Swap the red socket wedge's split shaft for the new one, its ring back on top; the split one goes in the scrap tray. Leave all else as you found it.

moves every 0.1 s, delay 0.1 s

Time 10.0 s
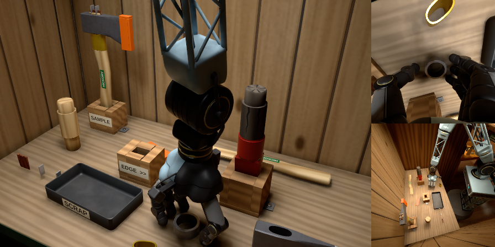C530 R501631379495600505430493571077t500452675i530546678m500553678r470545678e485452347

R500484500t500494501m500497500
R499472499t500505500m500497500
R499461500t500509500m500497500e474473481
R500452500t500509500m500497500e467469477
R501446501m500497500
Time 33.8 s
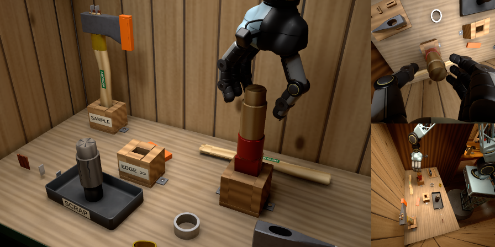C530 R533573403492599507430490570077t500452676i530547678m500552678r470547678e471436332

R494468495m500497500
R486479490m500497500
R477493485499500500500m500497500
R469507479499500499500
R464518476498500498500
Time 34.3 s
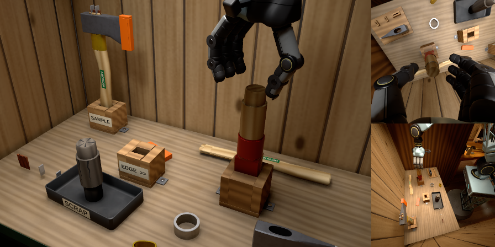C530 R526561398493600507430490571073t500452676i530547678m500548678r470547678e463430326

R462527474
R463532475498500499500
R467537477498500499500
R471541480498500498500
R476546484
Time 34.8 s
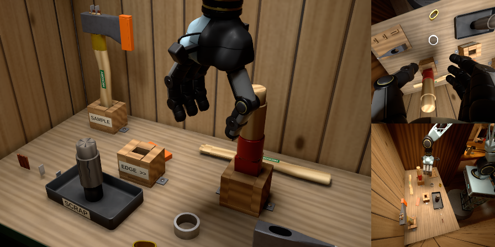C530 R509576385496600504430494571072t500452676i530547678m500547678r470547678e455427322

R481549486
R486551490
R489553493
R493554496
R497552498
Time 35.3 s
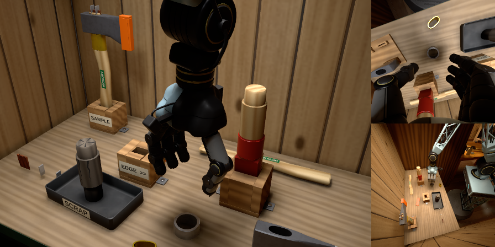C530 R501602380497600503430495571072t500452676i530547678m500547678r470547678e463432331

R499546499
R500537500
R500526499
R500516500
R500507500
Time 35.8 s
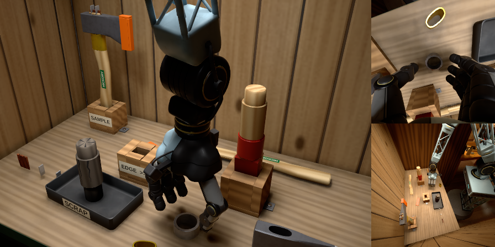C530 R500622379496600503430495571072t500452676i530547678m500547678r470547678e477444343

hold
hold
hold
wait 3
R500503500
R500508500t500502500i500498500m500498500r500498500
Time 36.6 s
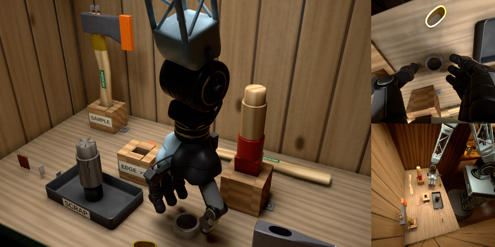C530 R500623379497600503430495571072t500452676i530547678m500547678r470547678e478445344

R500514500t500505500i500495500m500495500r500495500
R500518500t500509500i500491500m500492500r500491500
R500516499t500511500i500489500m500489500r500489500
R500511499t500512500i500488500m500488500r500488500
R500505499t500512500i500488500m500501500r500488500
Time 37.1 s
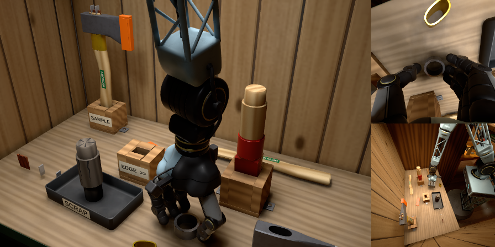C530 R500630379497600503430495571055t500460676i530537678m500538678r470537678e482450348

R500502500t500508500i500488500m500504500r500488500
Rt500513496i500495498m500491498r500495498
Rt500525490i500490496m500477495r500490496
Rt500536483i500486494m500469492r500485494
Rt500534484m500469491
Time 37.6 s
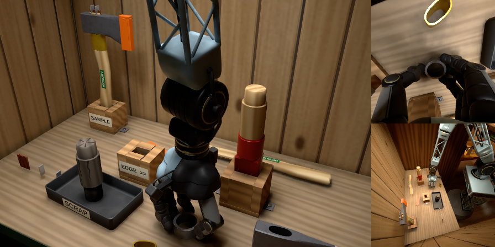C530 R500631379497600503430495571047t500470675i530523676m500540678r470526677e483451349

Rt500535484i500488496m500463490r500482494
Ri500489497
hold
R500497500i500490497
R500492500e492494499
R500482500e486487493
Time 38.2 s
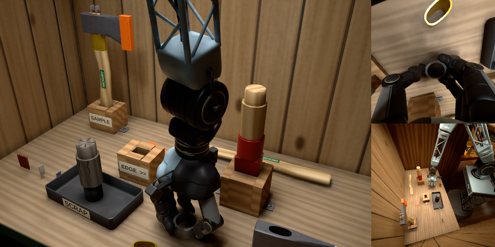C530 R500631379497600503430495571046t500471674i530520675m500540678r470525676e483451349

R499470500
R500458500
R500448500
R500443500
R500441500
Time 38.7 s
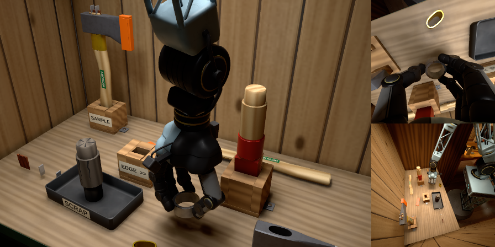C530 R500614379497600503429495571046t500471674i530520675m500540679r470525676e472440339

R502442501
R505442504
R510443507
R514444510
R520447514500500501500
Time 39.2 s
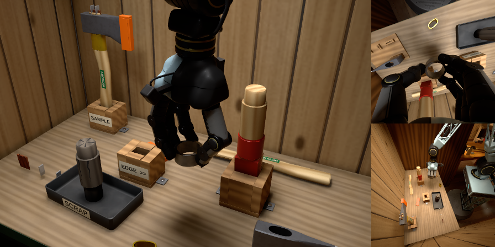C530 R502584380497600504429496571046t500471674i530520675m500540679r470525676e454427323

R527452519
R534459523501500501500
R539466527501500502500
R541472529m500463489r500483495
R542478530e523512520
